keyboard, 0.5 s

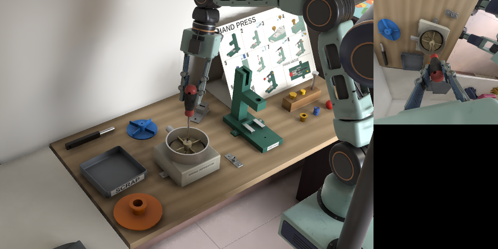R 42 902 1258, -15 93 -33, 92 0 -39, 32. Base. Camera 1949, 2 63 78, 100 -3 0

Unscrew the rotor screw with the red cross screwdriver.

> a3 w2 q57 x31
